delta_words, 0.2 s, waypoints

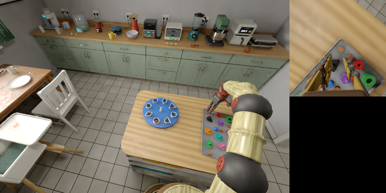R 559 827 576, 0 100 0, 90 0 43, 35. Base. Camera 916, 0 75 66, 100 0 0

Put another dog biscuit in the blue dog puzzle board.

R right 50 down 21 away 8 ccw 3 B500501500
